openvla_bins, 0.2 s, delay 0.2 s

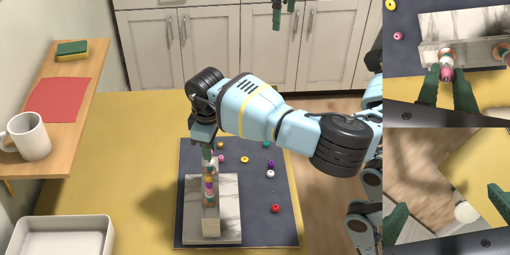R 283 -338 1312, 7 72 69, -50 62 -60, 110. L 45 61 1084, 7 72 70, -34 67 -66, 19. Camera 974, -7 -72 -69

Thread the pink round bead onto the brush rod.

128 128 128 128 128 128 255 128 130 130 128 128 128 0
